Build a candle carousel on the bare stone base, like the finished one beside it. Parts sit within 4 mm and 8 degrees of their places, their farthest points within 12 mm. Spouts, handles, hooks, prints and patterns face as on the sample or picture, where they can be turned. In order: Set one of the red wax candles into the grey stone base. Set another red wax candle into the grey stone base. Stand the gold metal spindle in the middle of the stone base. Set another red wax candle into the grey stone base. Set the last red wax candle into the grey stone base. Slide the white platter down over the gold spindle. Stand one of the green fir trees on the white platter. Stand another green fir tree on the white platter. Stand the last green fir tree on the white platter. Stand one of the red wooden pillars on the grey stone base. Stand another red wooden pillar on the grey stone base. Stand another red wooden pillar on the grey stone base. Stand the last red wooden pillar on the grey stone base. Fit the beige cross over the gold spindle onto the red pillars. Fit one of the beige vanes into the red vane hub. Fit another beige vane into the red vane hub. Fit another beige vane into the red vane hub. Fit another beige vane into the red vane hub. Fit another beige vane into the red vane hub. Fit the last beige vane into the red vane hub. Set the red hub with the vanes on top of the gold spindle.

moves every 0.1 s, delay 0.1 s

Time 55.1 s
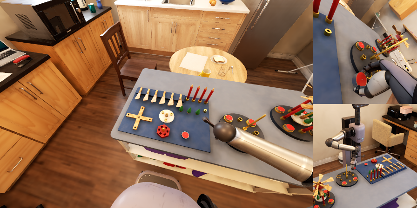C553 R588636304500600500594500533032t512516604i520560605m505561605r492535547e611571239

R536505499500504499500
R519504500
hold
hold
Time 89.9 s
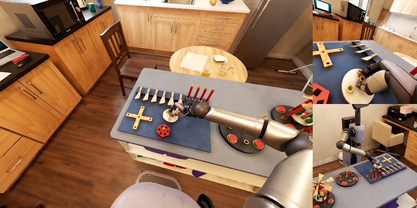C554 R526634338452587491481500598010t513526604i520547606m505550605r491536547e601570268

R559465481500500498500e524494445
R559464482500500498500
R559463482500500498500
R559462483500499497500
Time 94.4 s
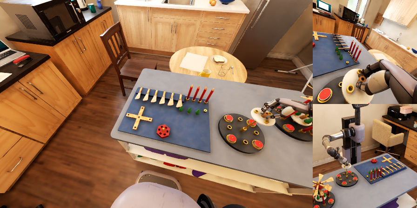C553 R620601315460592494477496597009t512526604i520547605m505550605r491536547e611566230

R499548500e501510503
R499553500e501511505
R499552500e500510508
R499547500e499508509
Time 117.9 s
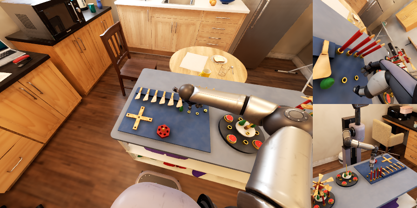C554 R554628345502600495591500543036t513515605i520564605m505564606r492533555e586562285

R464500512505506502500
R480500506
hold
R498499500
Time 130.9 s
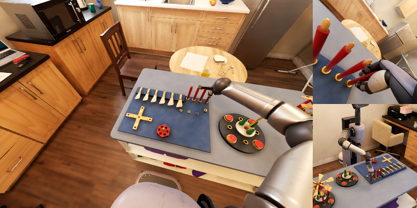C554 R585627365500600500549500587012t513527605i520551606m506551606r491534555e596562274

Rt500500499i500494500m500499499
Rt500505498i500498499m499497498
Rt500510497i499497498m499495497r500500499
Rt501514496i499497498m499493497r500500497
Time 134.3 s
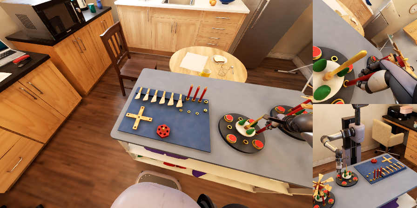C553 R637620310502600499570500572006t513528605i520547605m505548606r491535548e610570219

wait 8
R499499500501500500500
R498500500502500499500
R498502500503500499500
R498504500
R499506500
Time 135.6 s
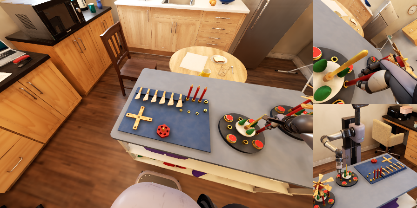C553 R637620310502600501569498572006t513528605i520547605m505548606r491535548e610571218

R499507500
R499507500
R499507500
R499508500
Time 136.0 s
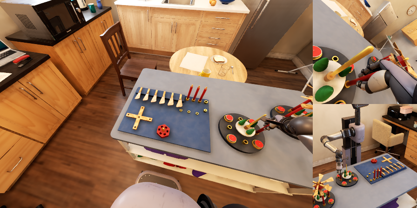C553 R637622311503600502569497572006t513528605i520546605m505548606r491535548e610571218

R500509500t500512497i499496499m500494497r500501499
R500510500t500513496i499495499m500493497
R500511500
R500512500
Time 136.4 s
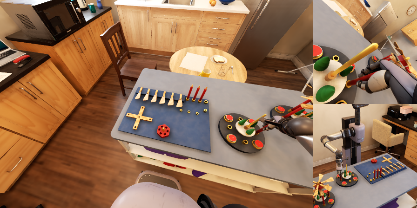C553 R637624311503600502569497572006t513528605i520546605m505547605r491536547e611571219

R500513500
R500514500
R500514500
R500513499
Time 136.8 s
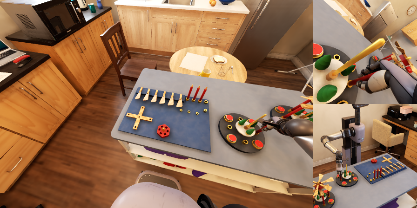C553 R637626311503600502569497572006t512528605i520545605m505547605r491536547e611571219

hold
hold
R500504499
R500500499t500510497i499497499m500495498
R500498500t500503499i500499499m500498499
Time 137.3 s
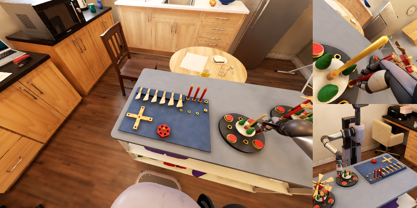C553 R638626311503600502569496572006t512528605i520545605m505547605r491536547e611571219

Rt500499500i500501500m500501500
Rt500498500i500502500m500502500
Rt500497500i500503500m500503500
R499499500t500496500i500504500m500504500
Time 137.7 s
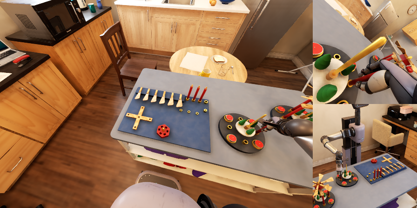C553 R637626311502600501569497572010t513526605i520548605m505549606r491536547e610571219

Ri500507500m500505500r500499504
Rt500499500i500505500r500497505
Rt500501500r500498506
R499491500t500495499i500507500m500507499r500499505
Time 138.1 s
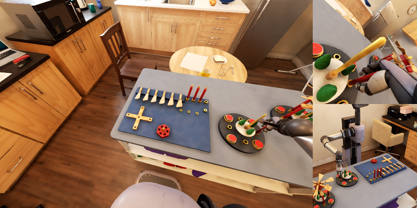C553 R637626311502600501569497572018t513523605i520554605m505554606r491534551e610571219

R499477500t500494499i500508500m500507499r500500504
R498466501t500494500m500506500
R496463502500500500500
R492462507t500501500i500499500m500499500
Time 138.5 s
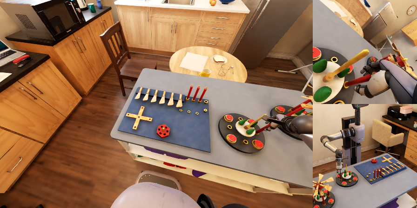C553 R637619311502600501569497572031t513518604i520561605m505561605r491534555e610571218

R487455515500498500500t500502500m500498500
R479452525500497500500
R473453535499495500500
R467464543499494501500
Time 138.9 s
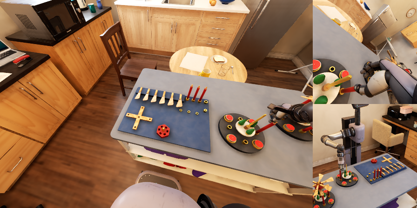C553 R632605316502600502568497573028t513519604i520560605m505560605r491534555e611568221

R463480549499494501500
R459497551500494501500e496483547
R457512551500494500500
R454521549500493500500
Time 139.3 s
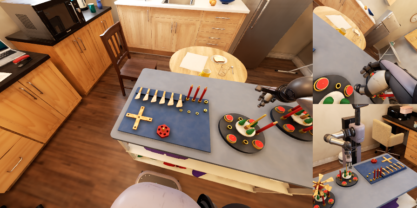C553 R621598332501600500563499578028t513519604i520560605m505559605r491534555e611560236

R453527547500493500500
R451528544500494500500
R450528541501494500500
R447525539501494501500e481503546
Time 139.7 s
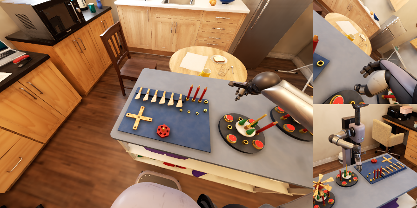C554 R605607348501600500557499582028t513519604i520560605m505559605r491534555e607558252

R445522538501493501500e479506544
R447518533500494501500
R455513527500495500500
R468508517500497500500
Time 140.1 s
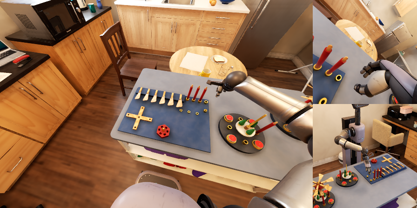C554 R588615360500600500551500586028t513519604i520560605m505559605r491534555e601559267

R482503509
hold
hold
hold
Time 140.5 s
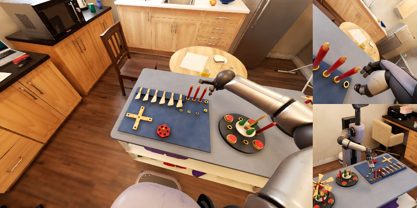C554 R582616364500600500549500587028t513519604i520560605m505559605r491534555e597559273

hold
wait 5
R489507504
R480515509500499499500
R477520511
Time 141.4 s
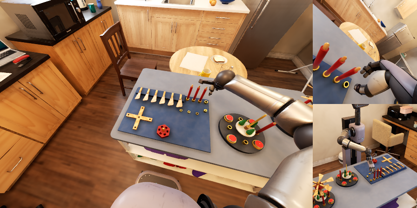C554 R582617364500600500549500587028t513519604i520560605m505559605r491534555e596559273

R481520509t500504500i500496500m500496500
R489519505t500505500m500495500
R494519501i500495500m500495500
R497514500t500504500i500495500m500495500
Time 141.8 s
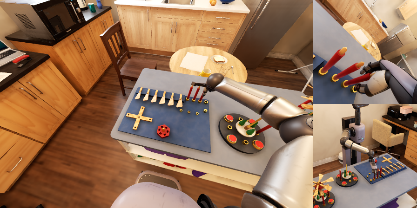C554 R576624367501600500548500588022t513522604i520557605m505557605r491534555e593561278

Rt500504500i500495500m500495500
R499502499t500504500i500495500m500495500
Rt500504500i500495500m500495500
Rt500504500i500495500m500495500
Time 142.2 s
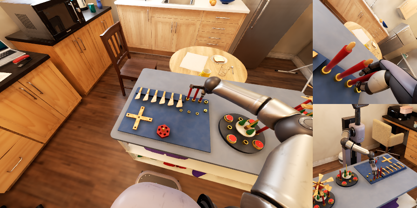C554 R575628367501600500548500588012t513526605i520551605m505551605r491534555e592563279

Rt499500500i500495500m500499500
Ri499495500
Rt500505499i499499500m500497499
Rt501510497i499498499m500495498r500500499
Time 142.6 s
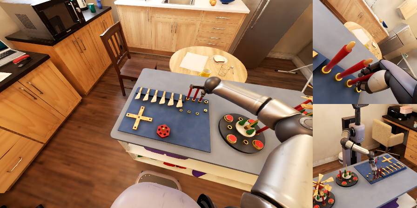C554 R575627367501600500548499588009t512526605i521547606m505549606r491534555e592563279

Rt502512497m500494498r500500497
Rt501510497i499497498
Ri499496498
Rm499494497r500500498
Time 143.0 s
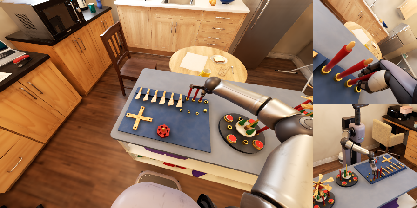C554 R575627367501600500548499588007t513528605i520547606m506548606r491534553e592563279

Rr500500498
Rr500500498
Rt500510497r500500498
Rr500501498
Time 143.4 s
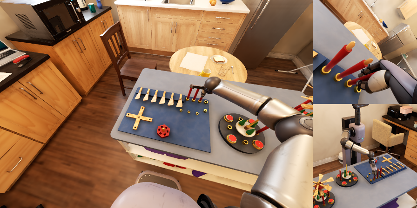C554 R575627367501600500548499588006t513528605i520547605m505548606r491534551e592563279

Rr500501498
Rr500501498
Rt500511497
Rm500494497r500501499
Rr500501499
Rt500511496i499495498
R499494500m500493497
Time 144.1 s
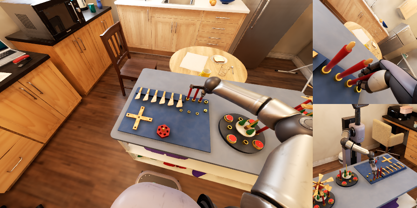C554 R575627367501600500548499588006t513529605i520547605m505548606r491536547e592563279

R499486500t500512496e502497497
R501481498500501500500e504494494
R506481493500503500500e506494493
R516483486500508500500e511495487
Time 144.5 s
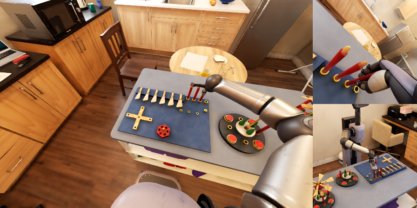C554 R576624367501600500549499587006t513529604i520547605m505548606r491536547e592562278

R529484477500514500500
R541485469500519500500
R548486463500522499500
R551487461499523499500
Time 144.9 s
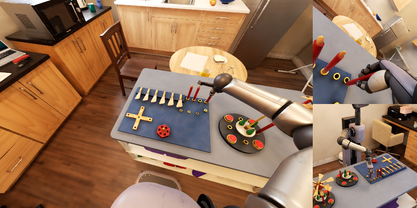C554 R586619359500600500562499578006t513529604i520547605m505548606r491536547e597560272

R551488461499523499500
R551491461499523500500e517501469
R552493461499524499500e516504468
R553497460499524499500
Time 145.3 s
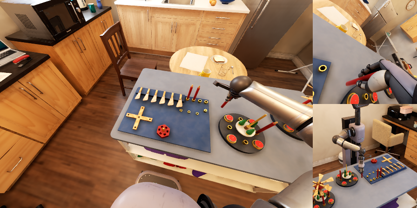C554 R603615346501600499581500559006t513529604i520547605m505548606r491536547e603558261

R552502461499524499500
R547508465500521499500
R537515473500518499500
R525515482500513500500
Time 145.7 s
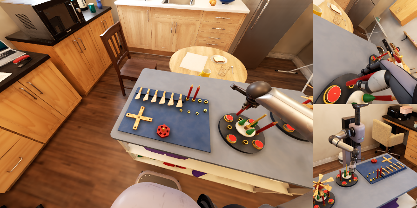C553 R620616334501600499593499536006t513529604i520547605m505548606r491536547e608560252

hold
R504504497499503500500
hold
hold
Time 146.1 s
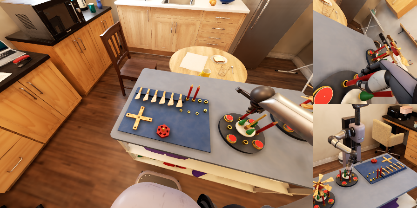C553 R625620331501600498596500528006t513529604i520547605m505548606r491536547e608561250

hold
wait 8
R499499499501500499500
R499500500502500498500
R499502500
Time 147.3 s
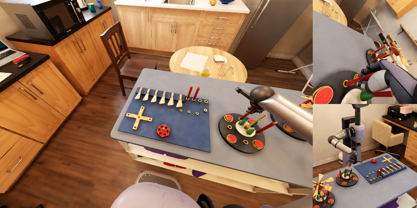C554 R625620331501600498596499528006t513529604i520547605m505548606r491536547e608561250

R499504500
R499506500
R499506500
R499506500
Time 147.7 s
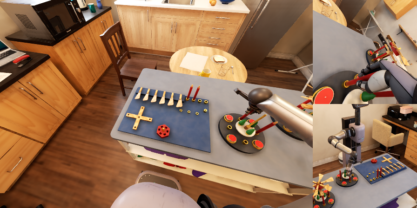C553 R625622331503600499596498528006t513529604i520547605m505548606r491536547e608562250

R499506499
R499508499
R499509499
R499510499t499512496i499497499
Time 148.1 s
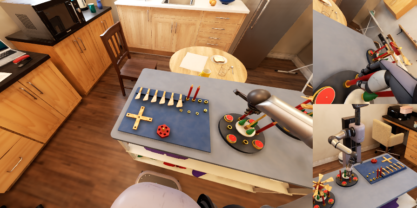C553 R625623331503600500596497528006t513529604i520546605m505548606r491536547e609562251

R499511499
R500512499
R500513500
R500513500
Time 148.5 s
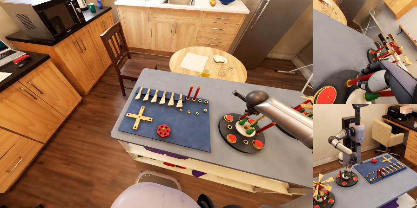C553 R625625331503600500596497528006t513529604i520547605m505548606r491536547e609563251

R500513499
R500511499
hold
R500509499
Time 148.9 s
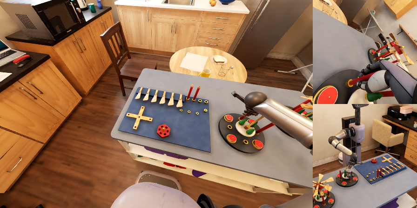C553 R625627332503600500596497528006t512529604i520547605m505548605r491536547e609563252

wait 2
R500504499
R500499499t500509497m500495497
R500498499t500503499i500499500m500498499
R500498499t500499500i500501500m500501500
Rt500498500i500502500m500502500
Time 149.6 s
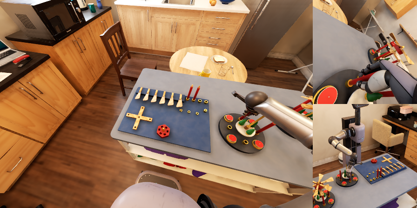C554 R625626331503600500596498528007t513528605i520547605m505548605r491536547e608563251

Rt500497500i500504500m500503500
Rt500497500i500504500m500504500
hold
Rt500499500i500503500m500503500r500499503
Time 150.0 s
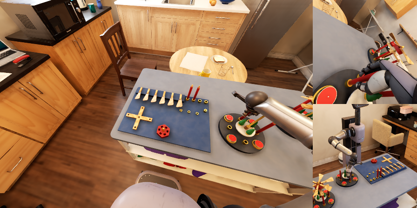C553 R625626331503600499596498528014t513524605i520551605m505552606r491536547e608563251

Rr500499504
R499491500t500494500i500509500m500508500r500499504
R499477500t500493500m500508500r500499505e501497496
R498467501501499500500i500507500r500499504e501494495
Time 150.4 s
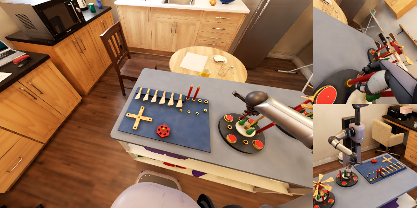C554 R625625331503600499596498528023t512522605i520557605m505557606r491535551e608562251

R496466504500497500500r500499504e500494497
R489471513500493500500t500501500i500499500m500498500
R478476526500487500500
R465481536500482500500
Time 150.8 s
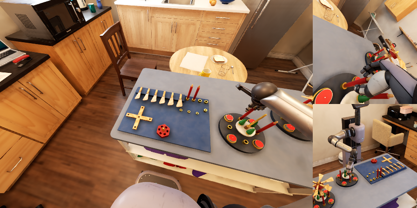C553 R623614333503600500595498532030t512518605i520560605m505560606r491534555e608560250

R453487539500478501500t500501500
R445493538500477501500e488494527
R440498535501476501500e488498526
R438503532501476501500e487500527
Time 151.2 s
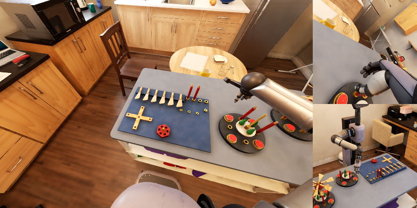C554 R608610346502600500584498554027t513519605i520559605m505559605r491534555e605557258

R437506530500476501500e485500527
R437508529500477501500e483500528
R437509530500477501500e481503529
R443510529500478501500
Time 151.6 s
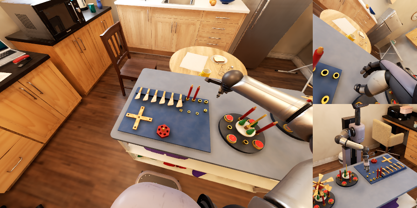C554 R588613357501600501566499575027t513519605i520559605m505559605r491534555e600557267

R453510527500481501500
R468507520500487501500
R482503511
R492500504501497500500
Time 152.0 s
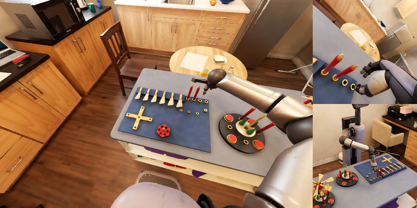C554 R573616365500600500550500587027t513519605i520559605m505559605r491534555e594558276

hold
hold
hold
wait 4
R490508504
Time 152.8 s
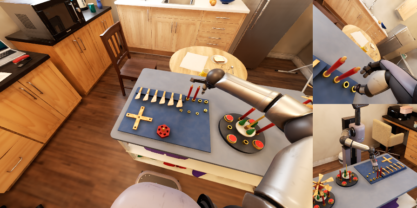C554 R572616366500600501549499587027t513519605i520559605m505559605r491534555e593558277

R481516509499500500500
R477521511
R481521509t500505500i500496500m500495500
R489521505
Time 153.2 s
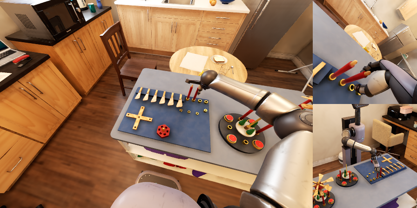C554 R567621369500600500549500587027t513519605i520559605m505559605r491534555e590560281

R495520501t500505500i500495500m500494500
R498514500t500505500i500495500m500494500
Rt500505500i500495500m500494500
Rt500505500i500495500m500494500
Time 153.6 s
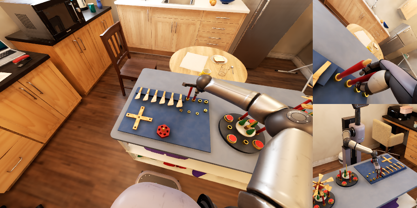C554 R566627370500600500549500587014t513525605i520553605m505552606r491534555e587562283

Rt500505500i500495500m500494500
Rt500500499i500495500m500499499
Rt500500499i500495500
Ri500494500
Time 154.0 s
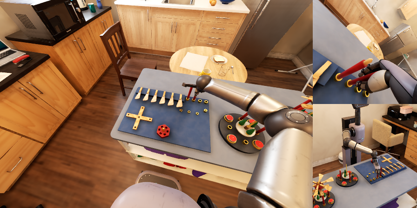C554 R566627370500600500549500587009t513527605i520548606m505549606r491534555e587563283

Rt500506499i499499499m500496499
Rt501510498i499499499m500495499r500500498
Rt501511497i499499498m500494498
Ri499497499r500500497
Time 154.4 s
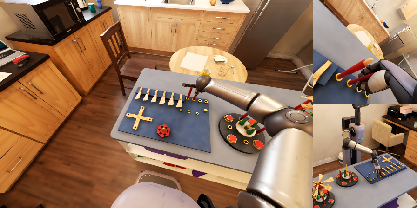C554 R566627370500600500549500587007t513528605i520547605m506548606r491534555e587563283

hold
Ri499496499r500500498
Ri499496498r500500498
R499495499r500500498e501502500
R499487499t500510497r500500498
R501482496500501499500r500501498
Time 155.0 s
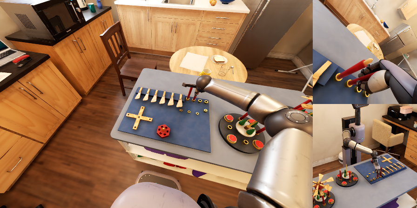C554 R566627370500600500549500587007t513528604i520547605m506548606r491534551e587563283

R505482492500503499500r500501498
R513485480500506499500m499494497r500501498
R524489466500511500500t500511497r500501498
R532490454500514500500i499496499
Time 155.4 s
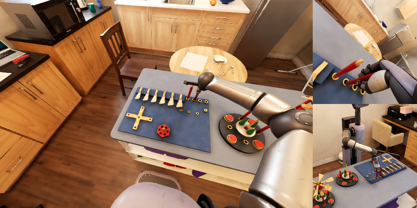C554 R567622367500600500551500586007t513528604i520547605m506548606r491535549e590560281

R536491446499517500500e533495458
R536492443499517500500t500512496i499495498m500493497r500501499e532500455
R536493442499518500500
R535494441499518499500
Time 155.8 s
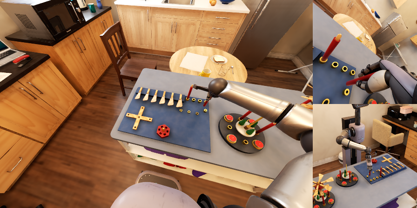C554 R579619351500600500565500576006t513528604i520547605m505548605r491536547e600558268

R534495440499518499500m499493497
R534496439499517499500
R534497439499517500500
R535498440499518500500
